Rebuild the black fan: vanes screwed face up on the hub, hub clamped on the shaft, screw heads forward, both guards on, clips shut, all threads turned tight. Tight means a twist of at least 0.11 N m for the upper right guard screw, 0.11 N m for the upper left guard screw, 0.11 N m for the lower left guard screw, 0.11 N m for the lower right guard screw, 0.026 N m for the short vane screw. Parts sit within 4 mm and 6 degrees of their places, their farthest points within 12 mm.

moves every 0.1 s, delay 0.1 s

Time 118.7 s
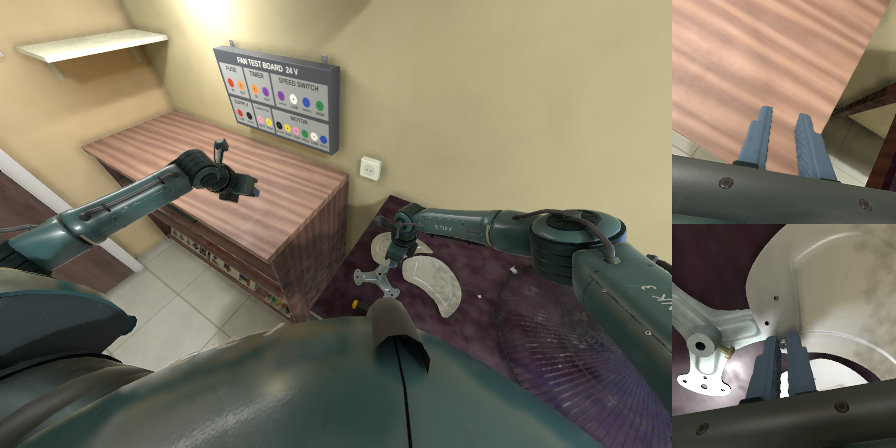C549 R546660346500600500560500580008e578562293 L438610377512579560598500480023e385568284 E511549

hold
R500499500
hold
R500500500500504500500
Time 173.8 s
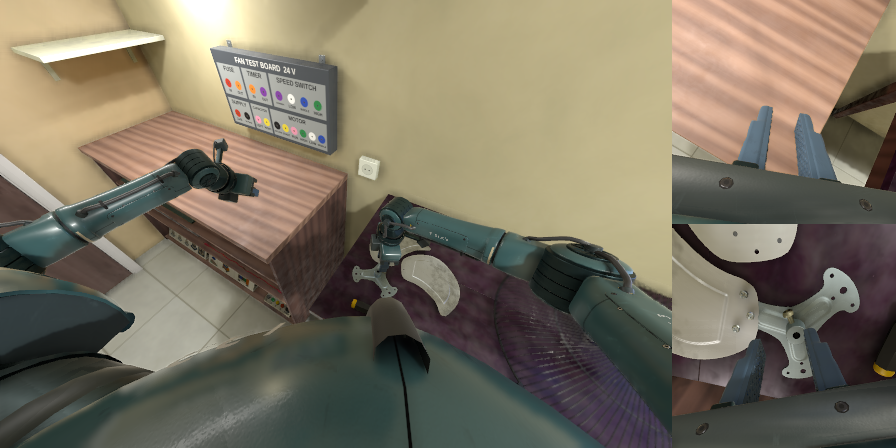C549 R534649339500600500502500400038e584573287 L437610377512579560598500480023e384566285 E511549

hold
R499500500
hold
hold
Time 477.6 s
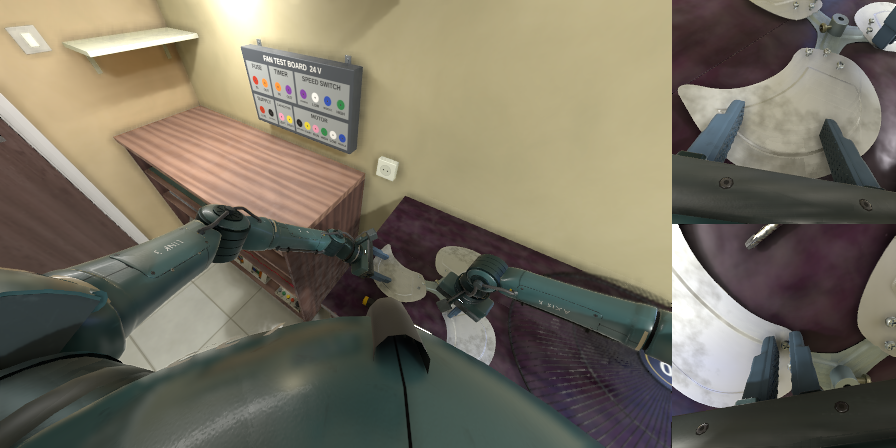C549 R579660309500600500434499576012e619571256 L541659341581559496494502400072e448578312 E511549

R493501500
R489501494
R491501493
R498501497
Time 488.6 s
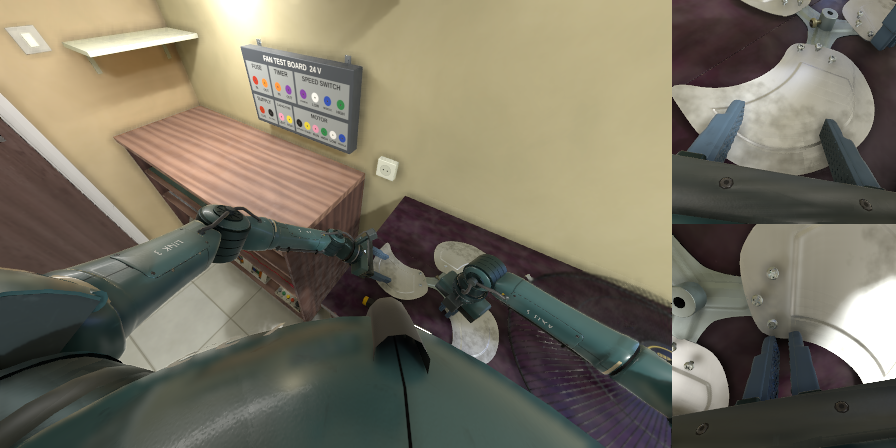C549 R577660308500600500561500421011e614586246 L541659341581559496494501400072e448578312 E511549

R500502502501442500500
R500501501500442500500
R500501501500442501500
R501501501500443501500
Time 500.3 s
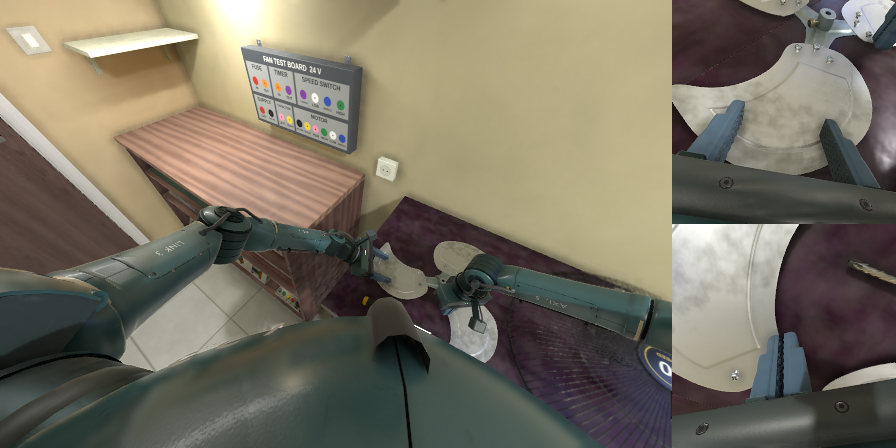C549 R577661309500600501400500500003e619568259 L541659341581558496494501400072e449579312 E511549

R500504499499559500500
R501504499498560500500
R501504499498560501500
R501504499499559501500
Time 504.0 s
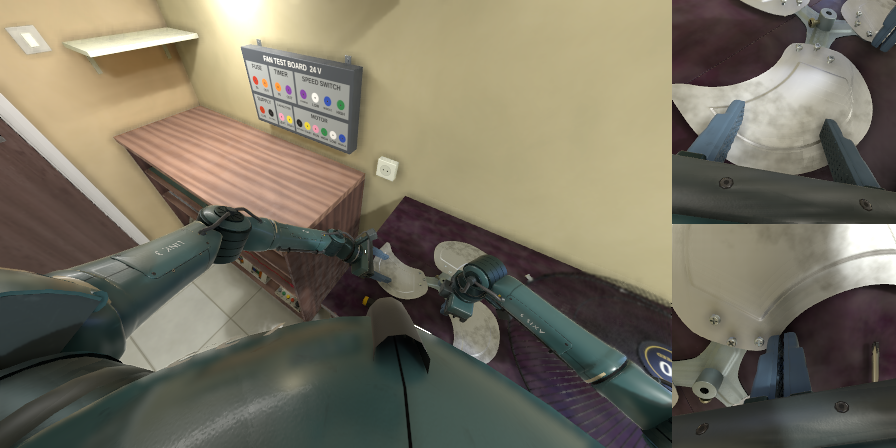C549 R577660309499600501453501412003e608593242 L541659341581558496494501400072e449579312 E511549

R501501502499500500500
hold
R500502502
hold
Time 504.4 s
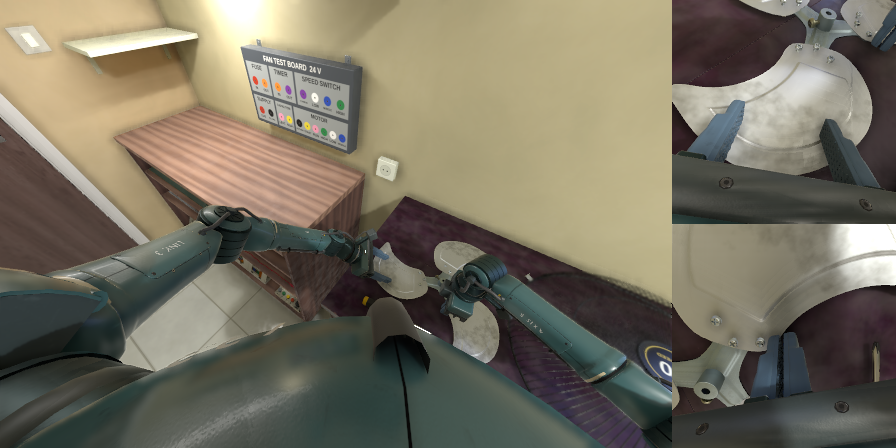C549 R577660309500600501452501412003e608593242 L541659341581558496494501400072e449579312 E511549

hold
R500502501500500500509
hold
hold
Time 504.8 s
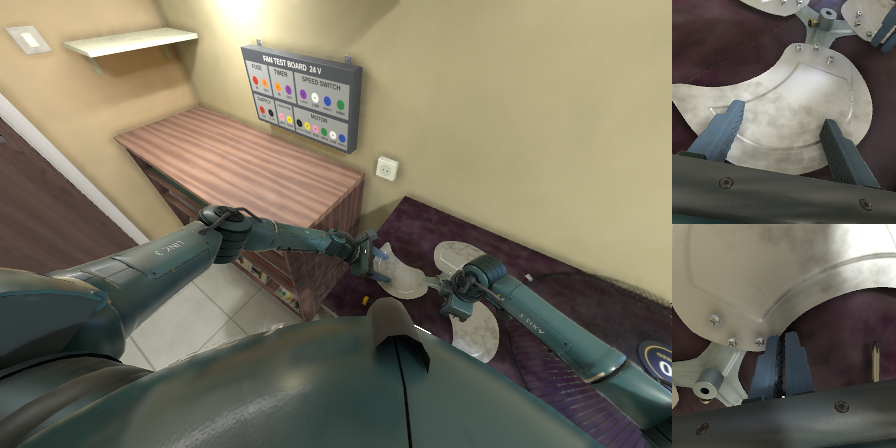C549 R577660309500600501452501412010e608593242 L541659341581558496494501400072e449579312 E511549

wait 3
R502502501
R502503500499496500500
R502503499499477500500
R501503500499456500500
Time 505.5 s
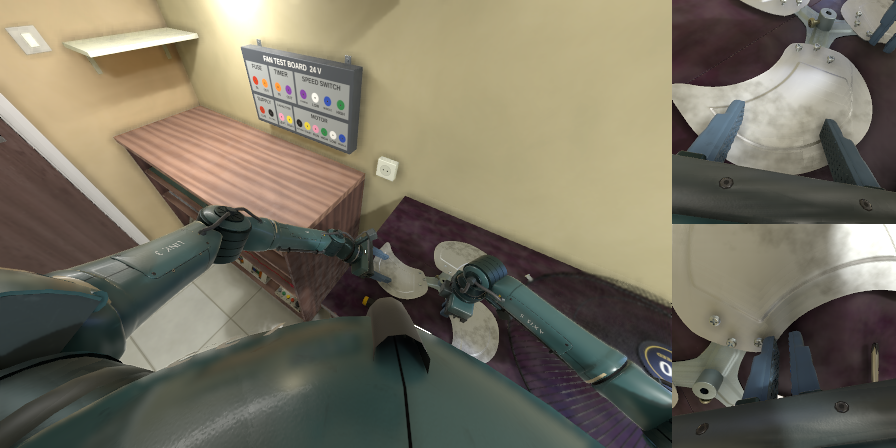C549 R577660309500600501454501411012e608593242 L541659341581558496494501400072e449579312 E511549

R500503501500445500500
R499503502500442500500
R499503502500442500500
R498503502500442501500
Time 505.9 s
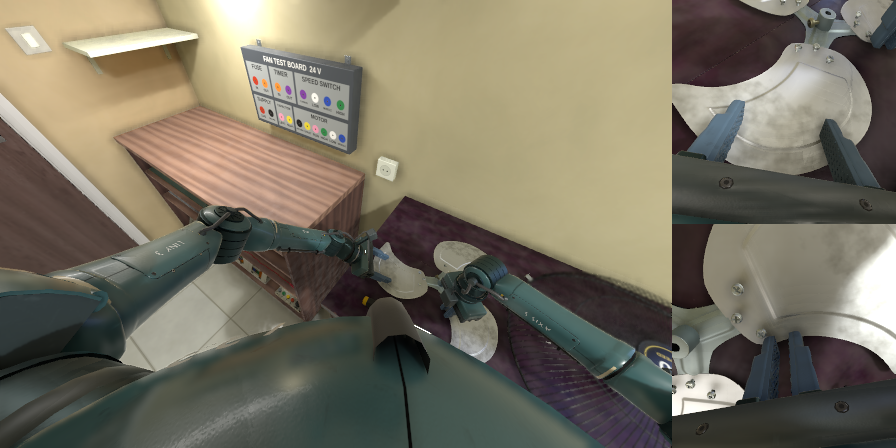C549 R578660308501600500523500403011e612589245 L541659341581558496494501400072e449579312 E511549

R498503501500442501500
R499503501500442501500
R498503501500442501500
R499503501500442500500
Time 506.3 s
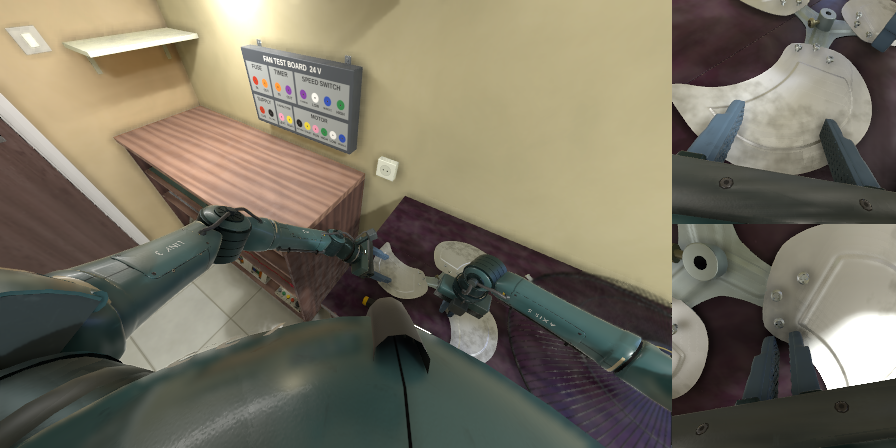C549 R578660308500600500588500453012e615584247 L541659341581558496494501400072e449579312 E511549

R499503503500443501500
R500503504500442501500
R499503504501442501500 L495518499
R499503503501443501500
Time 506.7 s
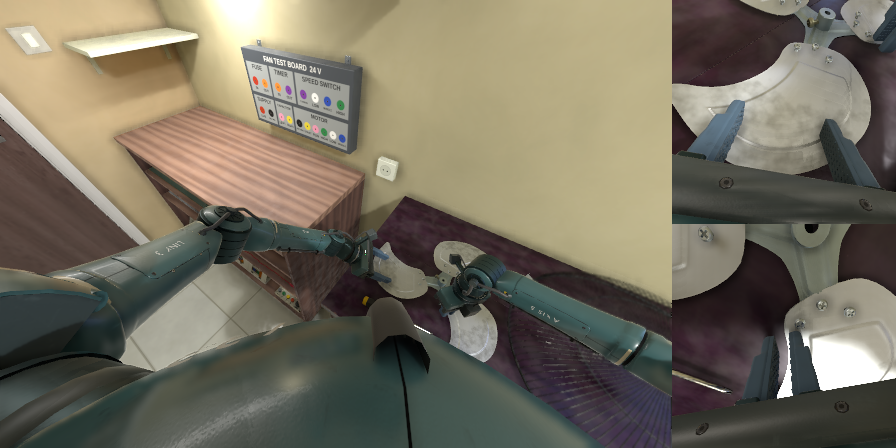C549 R578660308501600499594500534012e616580250 L541659341581558496494501400072e449579312 E511549

R498503502500442501500
R498503502500442501500
R498503502500442501500
R498503501500442501500
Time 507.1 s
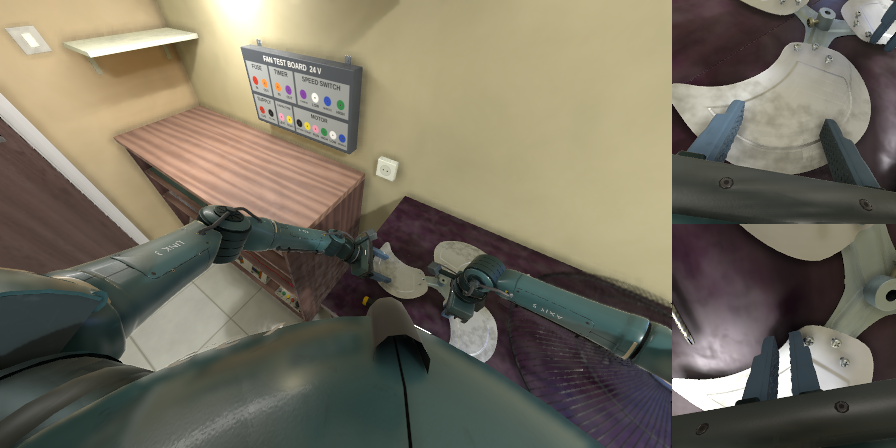C549 R578660308501600500539499592012e618577253 L541659341581559496494501400072e449579312 E511549

R498503501500442501500
R499503502500443501500
R498503502499442501500
R498503501499442501500
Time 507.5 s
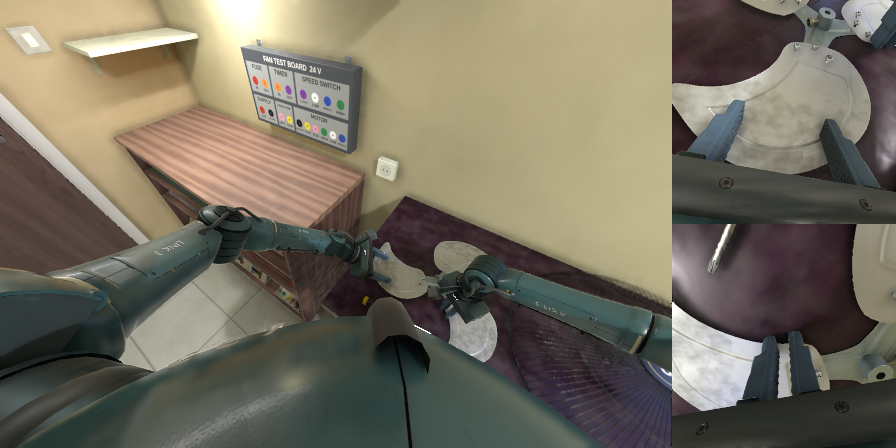C549 R578660308501600501458500591011e618573255 L541659341581559496494501400072e449579312 E511549

R498503501500442501500e501490509
R499503500500442501500
R499503501500443500500
R500503503500446500500
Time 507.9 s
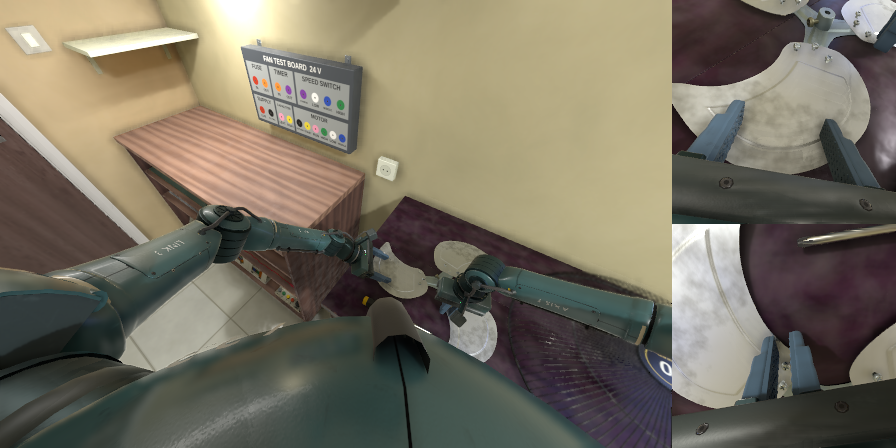C549 R578660308500600500405500530012e619569258 L541659341581559496494501400072e449578312 E511549

R499503504500465501500
hold
hold
hold
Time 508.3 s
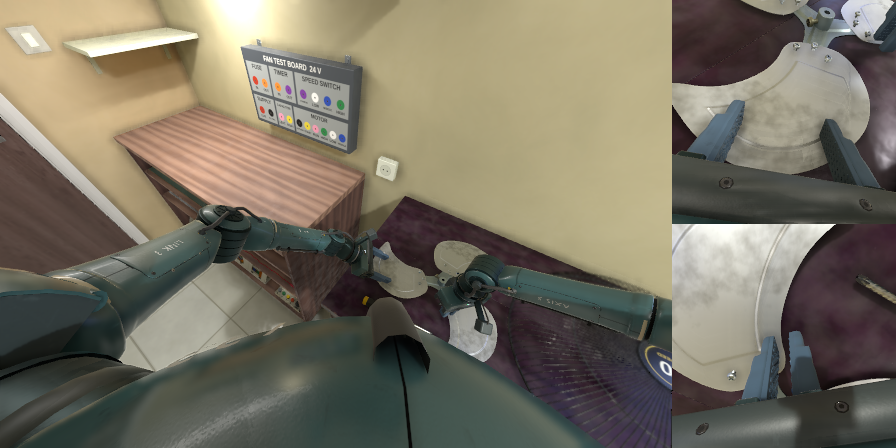C549 R578660308500600500402500479012e619567260 L541659341581559496494501400072e449578312 E511549

R499505504
R499506504500504501495
R499506504500523501500 L496519499
R497506503500545501500
R498506501499556501500
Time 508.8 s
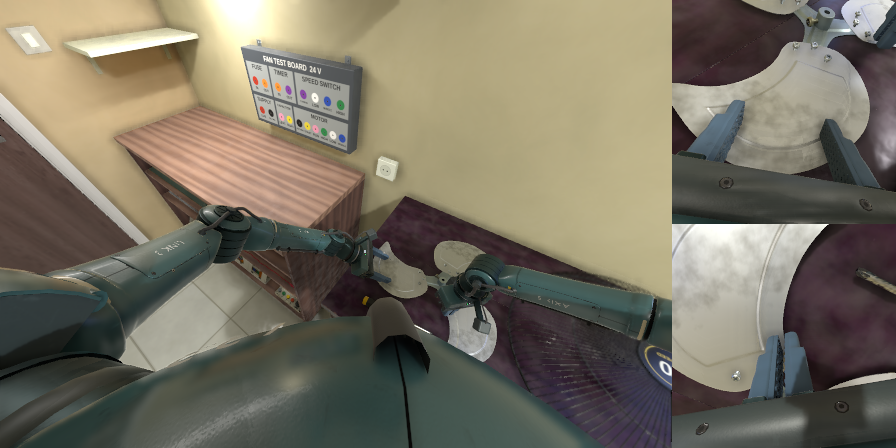C549 R578660308501600500401501484005e619568260 L541659341581559496494501400072e449579312 E511549

R499506499499559501500
R501507498498560501500
R501506497498561501500
R501506496498560501500
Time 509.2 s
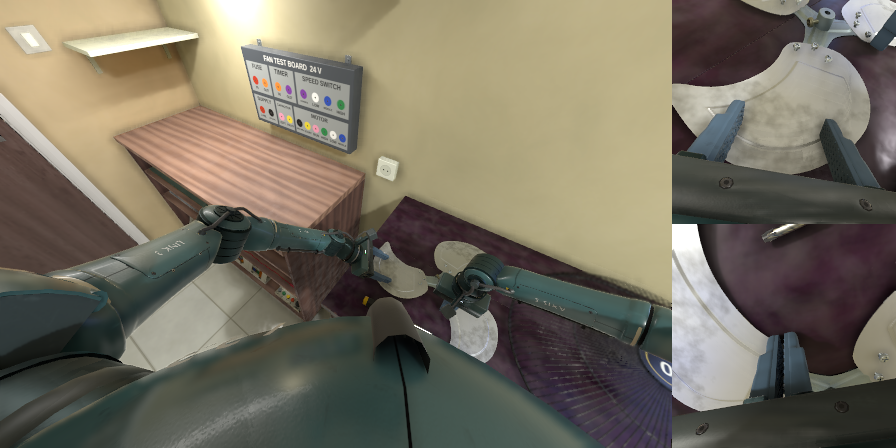C549 R577660310500600502426499567003e618571257 L541659341581558496494501400072e449579312 E511549

R500507496498560501500
R500506497497560501500
R500506496497560501500
R501506496498561501500
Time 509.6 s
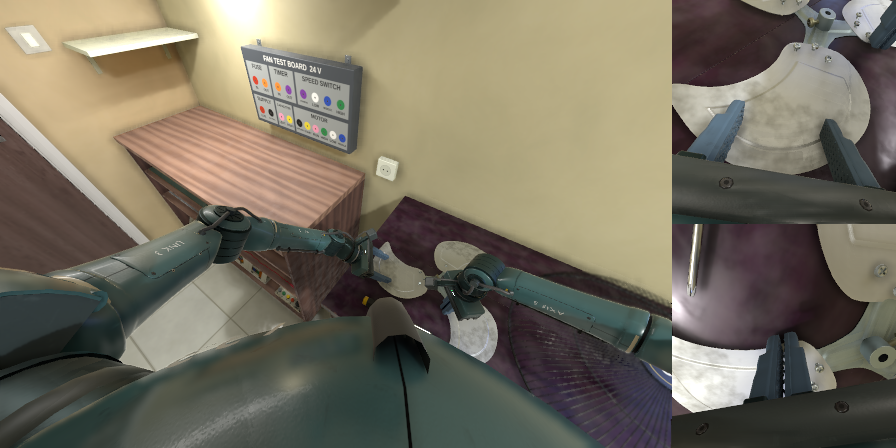C549 R577660310500600502501498600005e618575254 L541659341581558496494501400072e449579312 E511549

R503507497498561500500
R503507497497561500500
R503507497497561500500
R503507496497560501500e497508494
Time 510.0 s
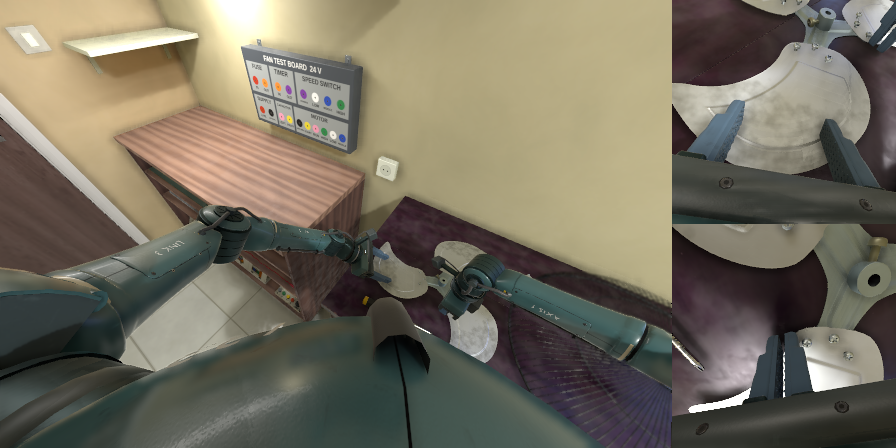C549 R577660310500600502577499564004e617579251 L541659341581558495494501400072e449579312 E511549

R502506496497561501500
R502507495497561501500
R502506497497560501500
R503506497497560500500
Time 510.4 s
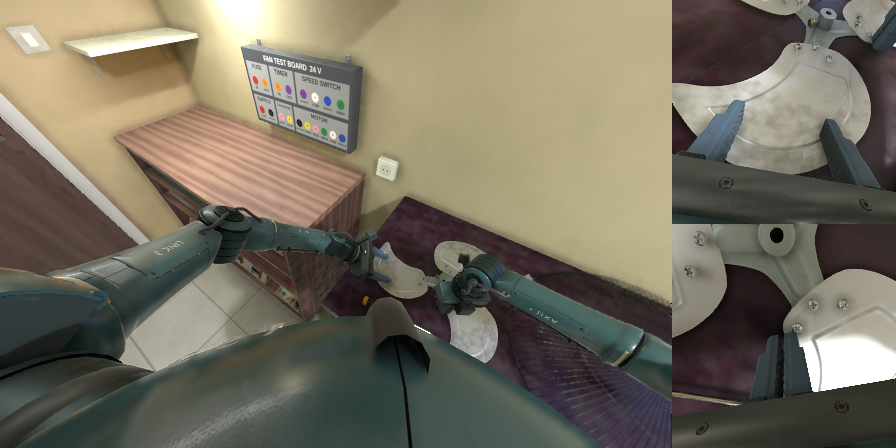C549 R577660309500600502600500495004e615582249 L541659341581558496494501400072e449579312 E511549

R502507497497557500508
R501506498498537500500
R501506496497515500500
hold
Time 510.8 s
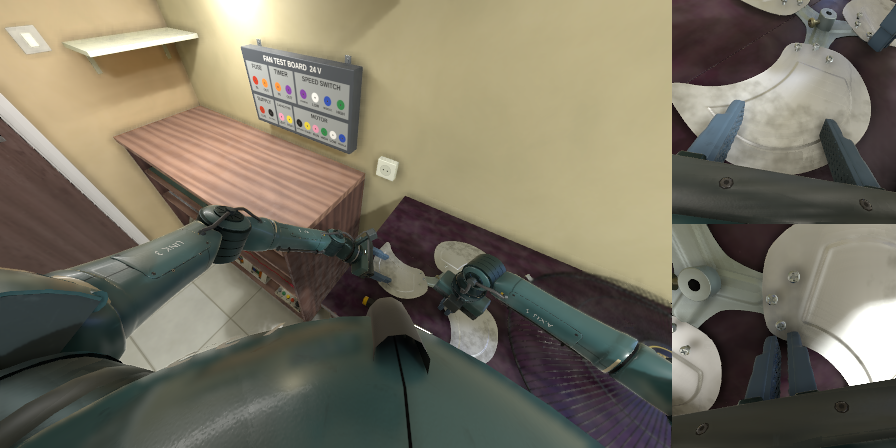C549 R577660310500600502565501424011e613586246 L541659341581558495494501400072e449579312 E511549

hold
hold
R502506497498501500496
hold
hold
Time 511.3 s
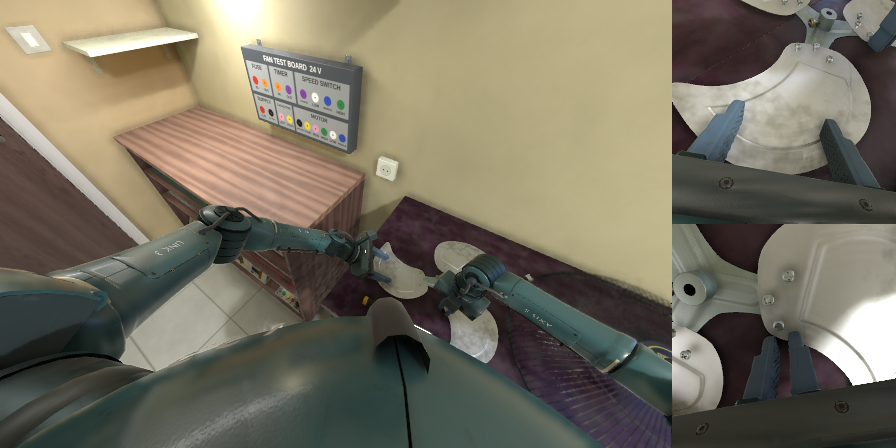C549 R577660309500600501563501422010e613586246 L541659341581558495494501400072e449579312 E511549

hold
R501506499499513501500
R501506499499533501500
R501506499498548501500
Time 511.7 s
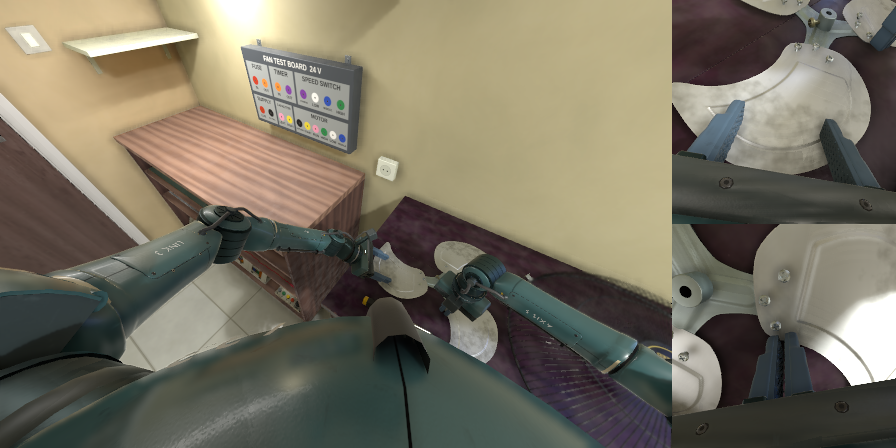C549 R577660309501600501561501421004e613587246 L541659341581558495494501400072e449579312 E511549

R500506498497554501500
R500506497498554501500
R501506497498554501500
R502506497497543500500
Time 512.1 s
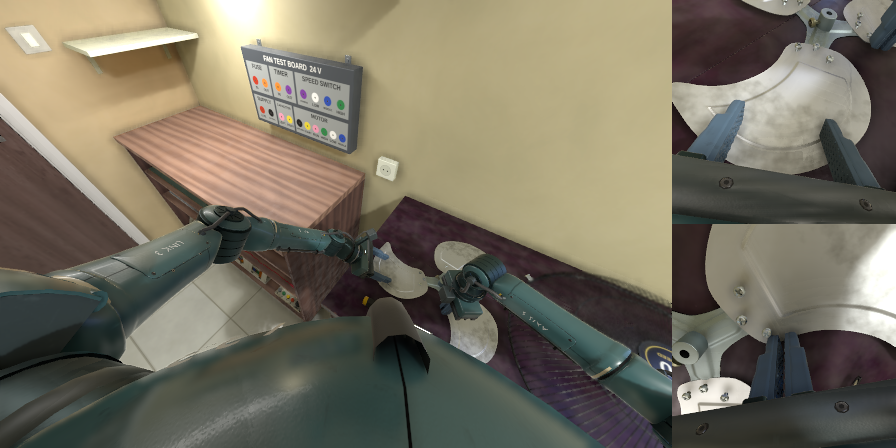C549 R577660309500600502491502400004e610591243 L541659341581558495494501400072e449579312 E511549

R503506497497523500500
hold
hold
R501502501500500500500
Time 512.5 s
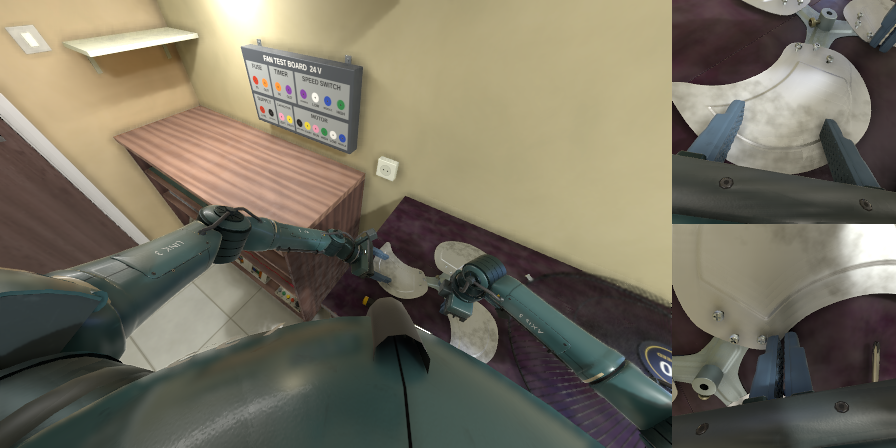C549 R577660309500600502454501411004e608594242 L541659341581558495494501400072e449579312 E511549

hold
hold
hold
R500501501500500500500
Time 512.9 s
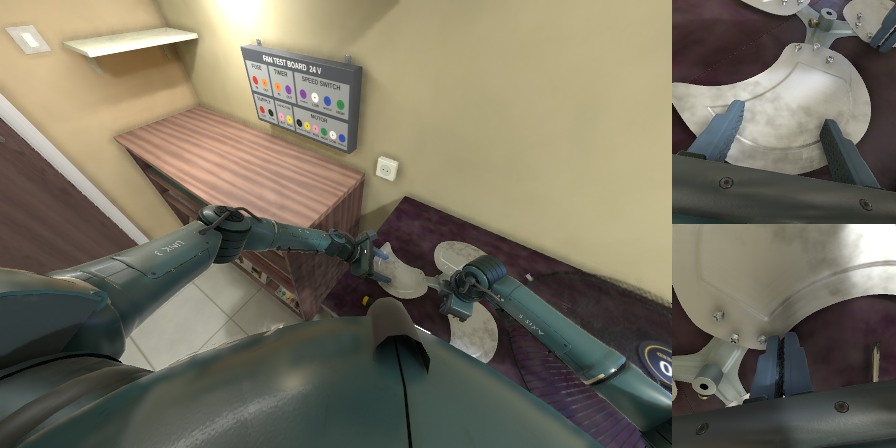C549 R577660309500600502455502411004e608594241 L541659341581558495494501400072e449579312 E511549

hold
hold
R501502502
R501502502499500500507
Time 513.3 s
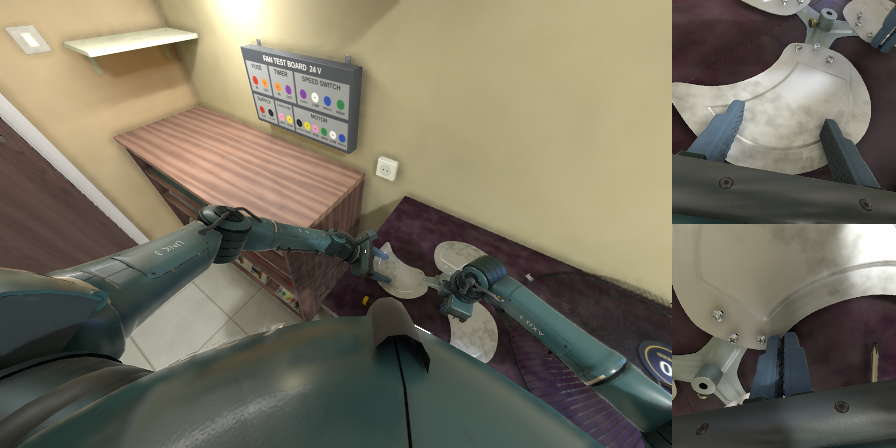C549 R576660309500600503455502411004e608594241 L541659341581558495494501400072e449579312 E511549

hold
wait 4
R502503500499501500500
R503505499498499500500
R503505498498485500500
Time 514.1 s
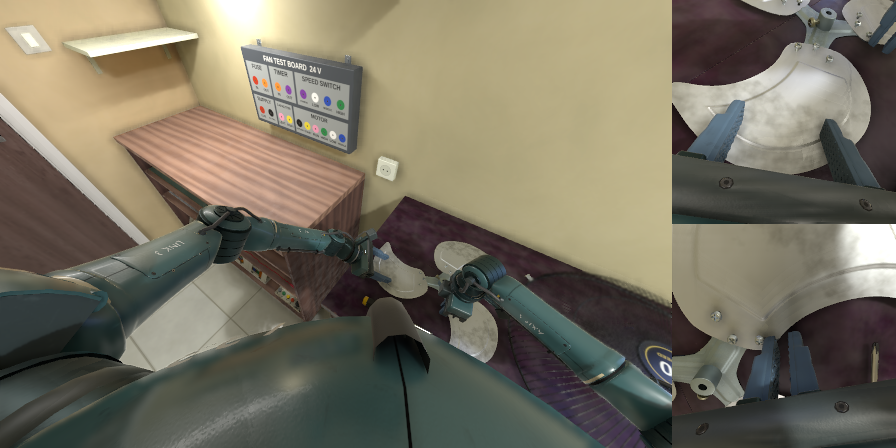C549 R577660309500600502454501411011e608594242 L541659341581558495494501400072e449579312 E511549

R503505499499468499500
R502505500499460500500
R500505501500458500500
R499505502500457501500
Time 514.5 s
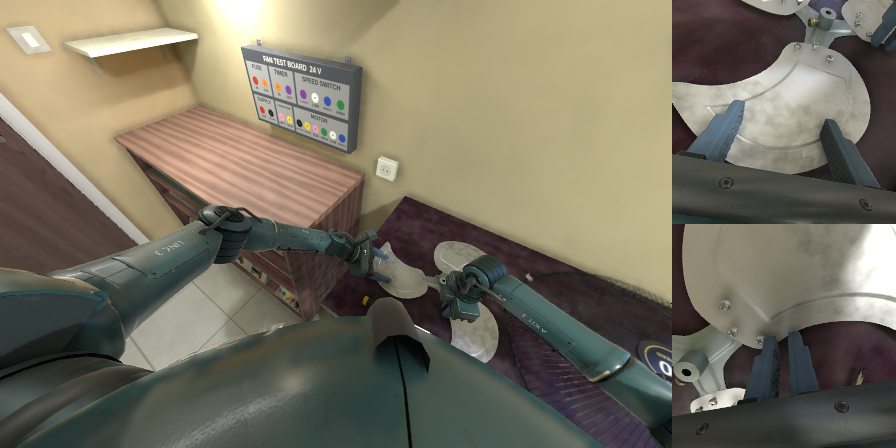C549 R578660308501600500489500401010e610591243 L541659341581558496494501400072e449579312 E511549

R499505502500460501500
R498505502500474501500
hold
hold
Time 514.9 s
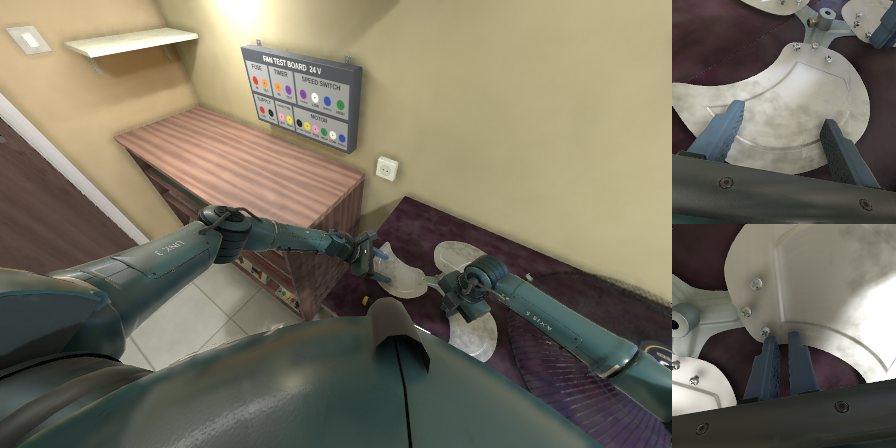C549 R578660309501600501539500408010e612588245 L541659341581558495494501400072e449579312 E511549

hold
R496507501
R495508501
hold
R495508500499499502500
hold
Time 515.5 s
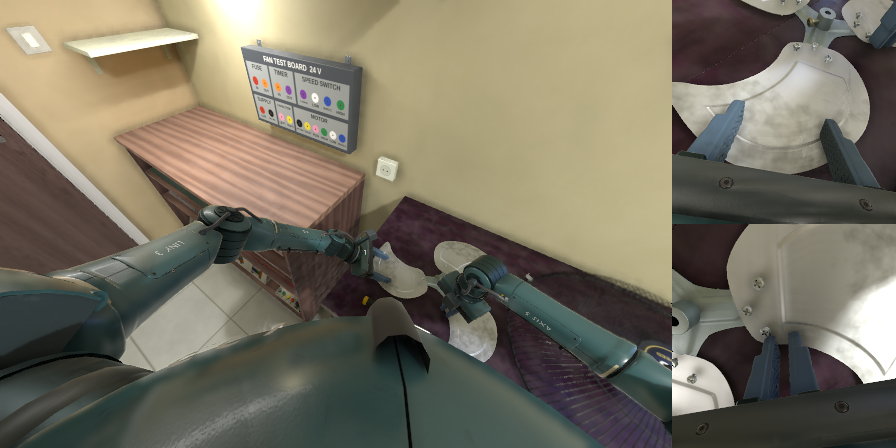C549 R578661309502600501540500408010e612588245 L541659341581558495494501400072e449579312 E511549

hold
R495508500499499502496
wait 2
R497509499
R497508499498510502500
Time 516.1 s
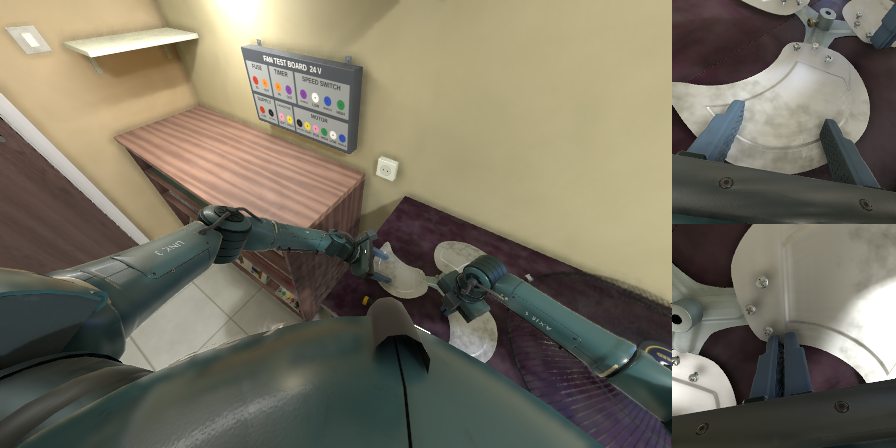C549 R578660309501600501541501409004e612588245 L541659341581558495494501400072e449579312 E511549

R497508499498531502500
R498509498498547501500
R499509498498553501500
R501509497498553501500
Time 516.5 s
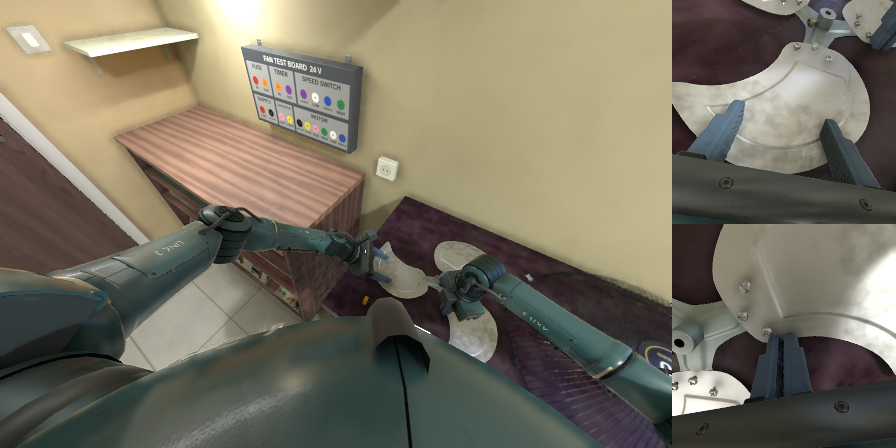C549 R577660309501600502504502400003e610591244 L541659341581558495494501400072e449579312 E511549

R502509496497554501500
R502509495497543501500
R502509494497522501500
R502509494
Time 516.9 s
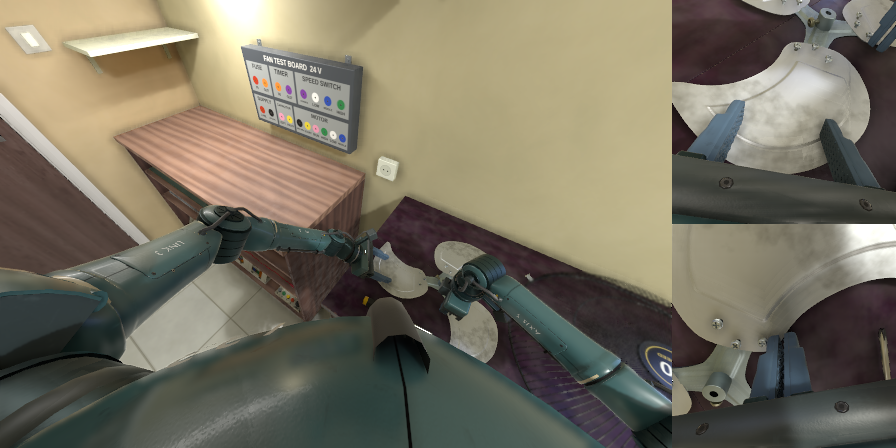C549 R577660310500600502442502418003e606595241 L541659341581558495494501400072e449579312 E511549

hold
hold
R501502501500500500500
hold
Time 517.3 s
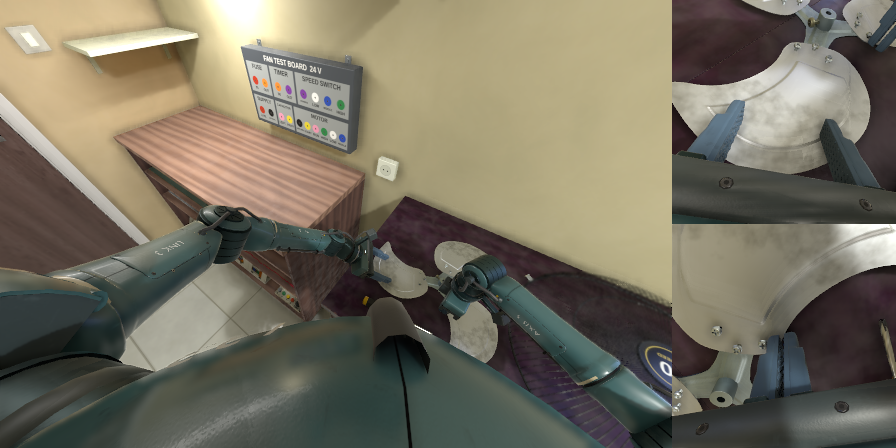C549 R577660310500600503434502425003e606596240 L541659341581558495494501400072e449579312 E511549

hold
hold
R500501502500500500500
hold
hold
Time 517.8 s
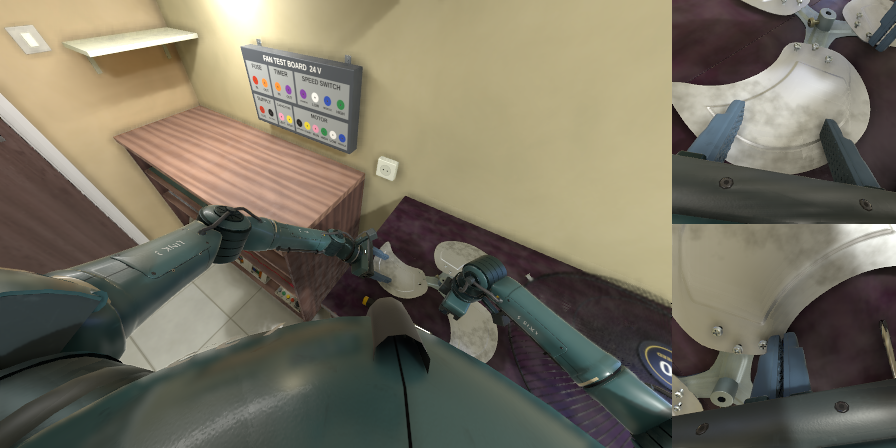C549 R577660310500600503434503425003e606596240 L541659341581558495494501400072e449579312 E511549

R501502501
R501502501499500500509
hold
hold
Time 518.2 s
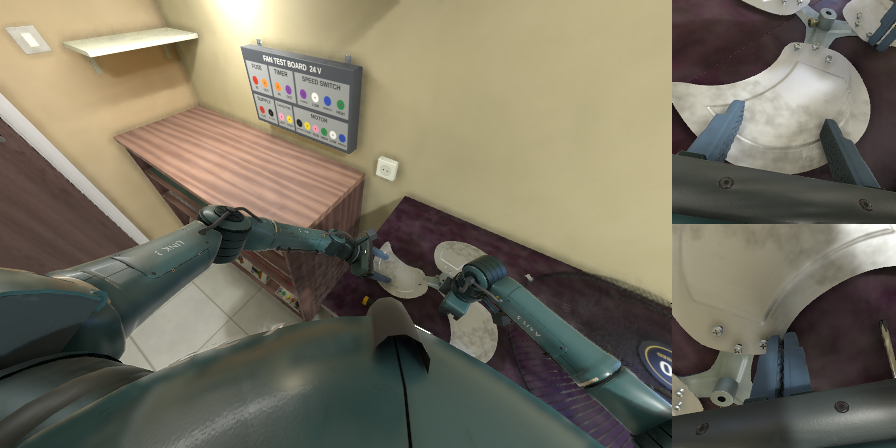C549 R577660310500600503434503425003e606596240 L541659341581558495494501400072e449579312 E511549

hold
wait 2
R501504499498500500500
R501507496497496500500
R501507496497476500500
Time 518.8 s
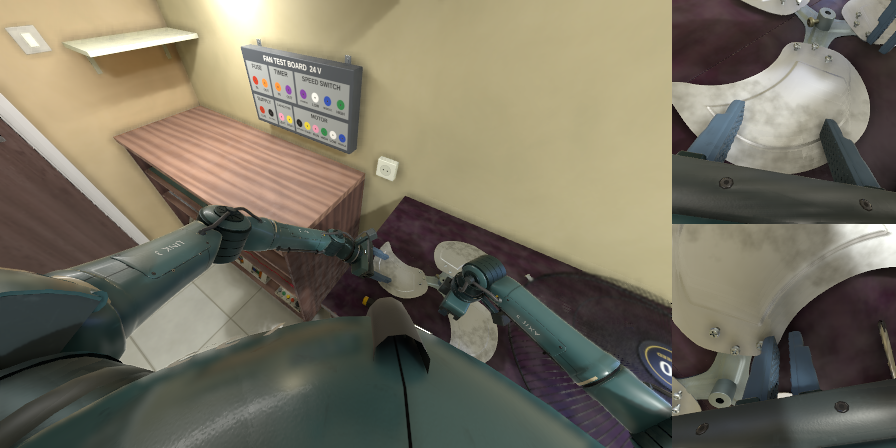C549 R577660310500600502434502425012e606596240 L541659341581558495494501400072e449579312 E511549

R501507496498455500500
R500507498499443500500
R499508500500440501500
R497507501500439501500
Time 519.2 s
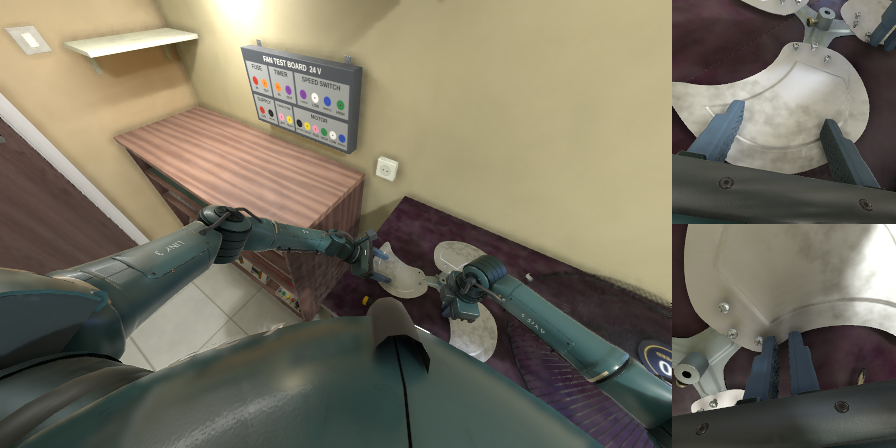C549 R578660309501600501481501402011e609592243 L541659341581558495494501400072e449579312 E511549

R496507501499439501500
R495507501499439502500
R495507500499438502500
R495507500499439501500
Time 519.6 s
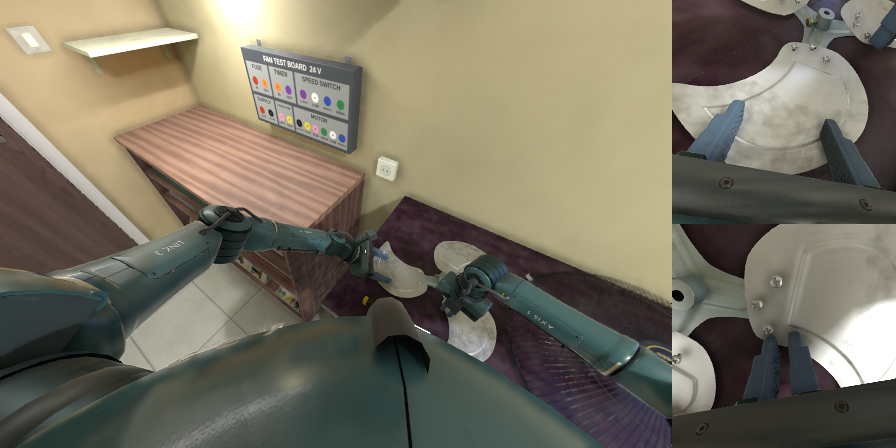C549 R578660309501600501570500429011e613587246 L541659341581558495494501400072e449579312 E511549

R495507500499439501500
R495507499499439502500
R496507499499439502500
R496507500499439502500
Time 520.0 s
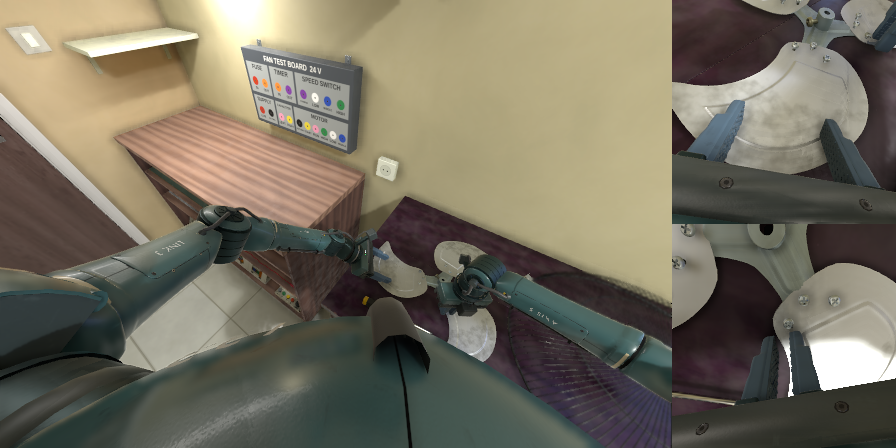C549 R578660309502600501600499496012e615582249 L541659341581558495494501400072e449579312 E511549

R495508501499439502500
R494508502500438502500
R494508502500438502500
R494508501499439502500
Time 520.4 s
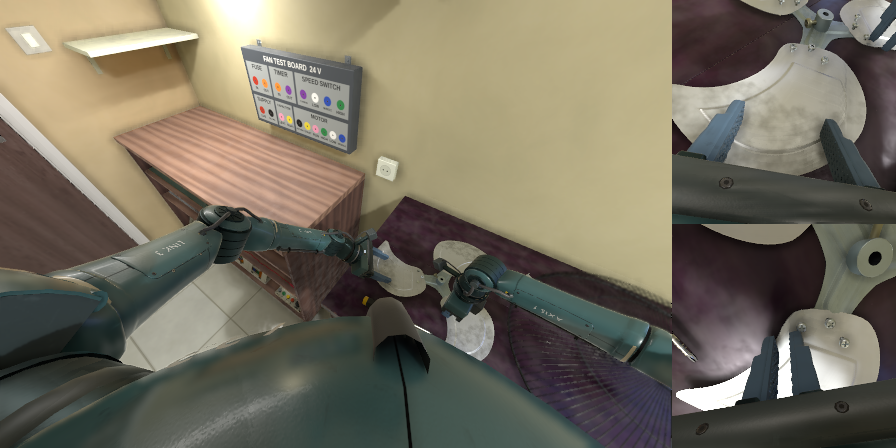C549 R578660309502600501560498580012e617578251 L541659341581558495494500400072e449579312 E511549

R496508500499439501500
R496508500499439502500
R496508499498438502500
R497508499499438501500
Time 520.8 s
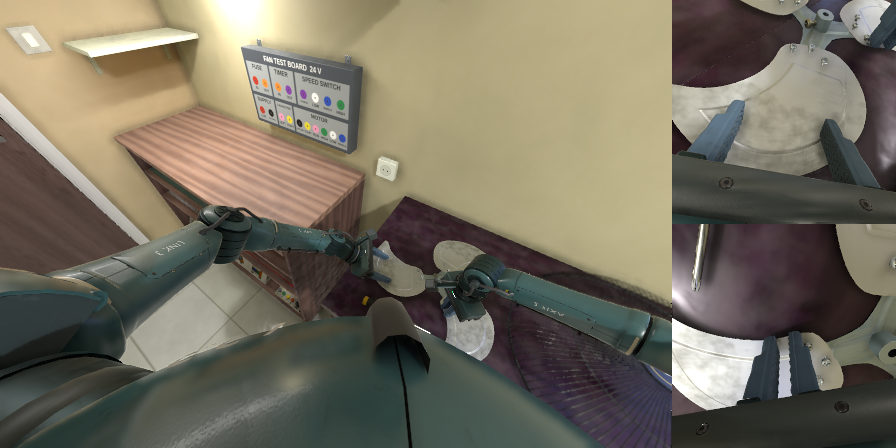C549 R578660309501600501477499597011e618575254 L541659341581558495494500400072e449579312 E511549

R494508500499439502500
R492508500499439502500
R494508499499439502500
R494508498498439501500
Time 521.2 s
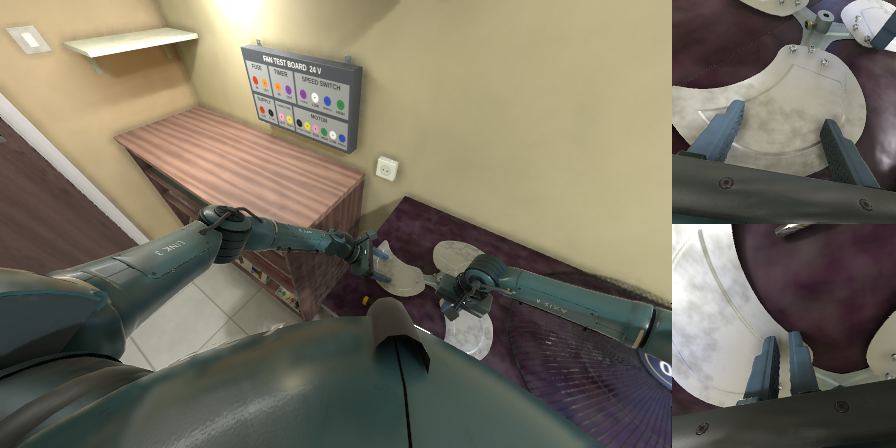C549 R578660309501600502411500546011e619571257 L541659341581558495494500400072e449579312 E511549

R496508498498443501500e498493510
R496508499498462501500
hold
R496508499499496502500
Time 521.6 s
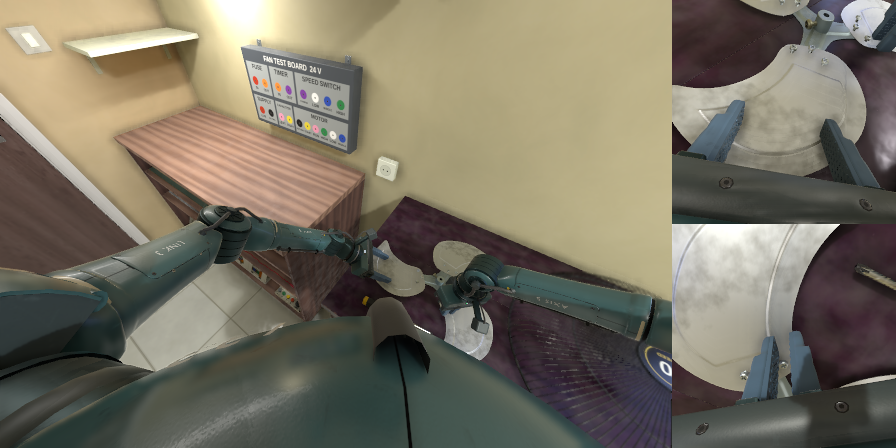C549 R578660309502600501401502484012e619568260 L541659341581559495494500400072e449579312 E511549

hold
hold
R496510499
R496511499499503502495
R496512499499522502500
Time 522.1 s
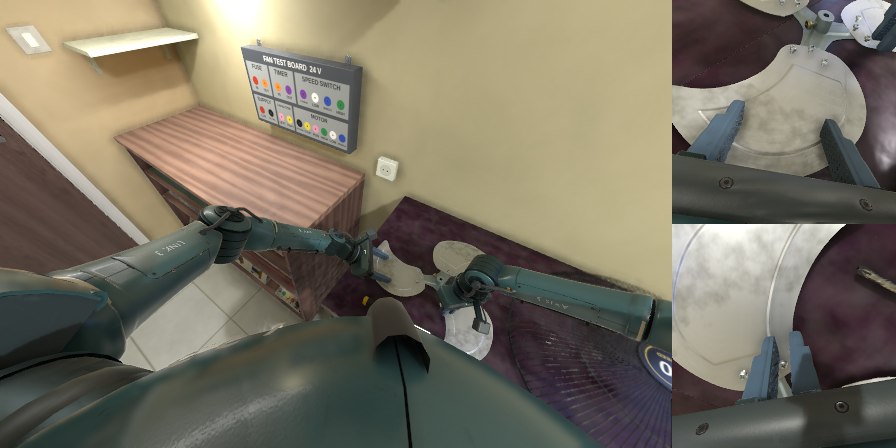C549 R578660309501600501401502483012e619568260 L541659341581559495494500400072e449579312 E511549

R497512499498544502500
R496512498498555502500
R497512497498558502500
R498512495498558502500
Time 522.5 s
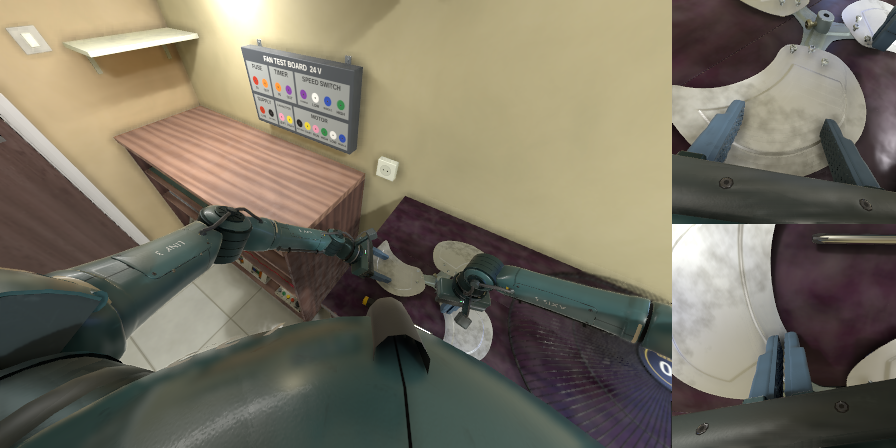C549 R578660310501600502406500535004e619570258 L541659341581558495494500400072e449579312 E511549

R498512494497559502500
R498512494497559502500
R499512494497560502500
R501512494498560502500
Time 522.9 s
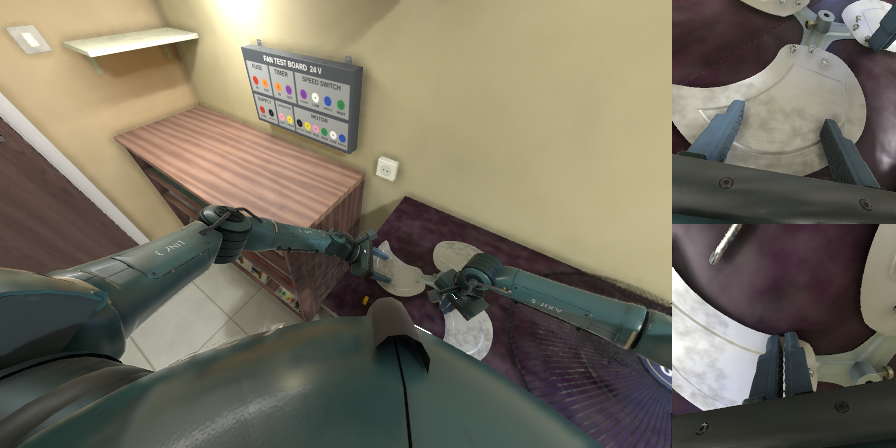C549 R577660310501600502462499593004e618574256 L541659341581558495494500400072e449579312 E511549

R504512493497560501500
R505512493497560501500
R506512494497561500500
R505512493496560500500
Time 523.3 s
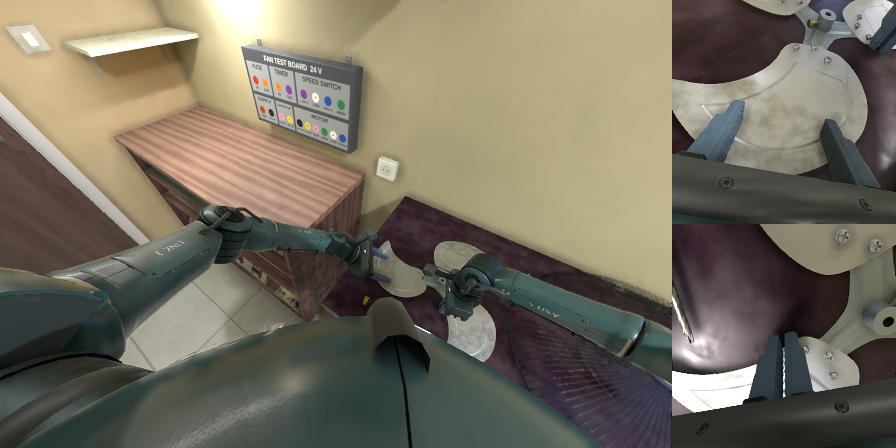C549 R576660310499600503544498590004e617578253 L541659341581558495494500400072e449579312 E511549

R505512492496560501500
R505512491496560501500
R505512491495560500500e496510493
R505513491495559500500
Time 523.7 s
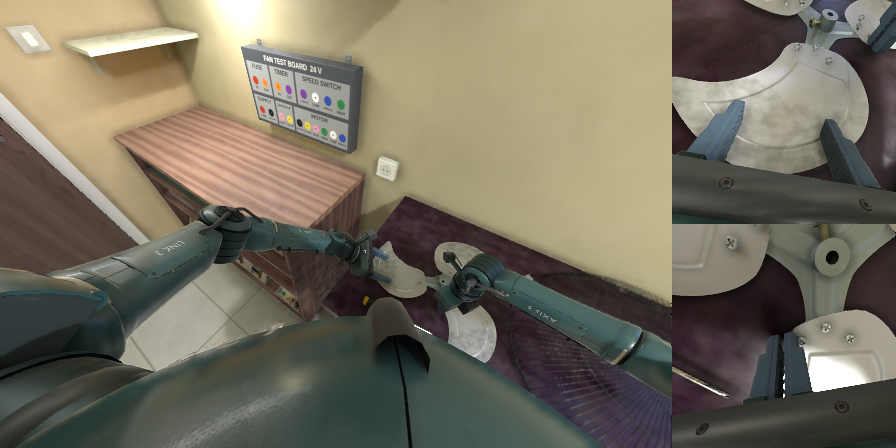C549 R576660311499600504596500526004e616582250 L541659341581558495494500400072e449579312 E511549

R505512492496559500500
R505512492496560501500
R505512493496556501508
R505512492496537500500
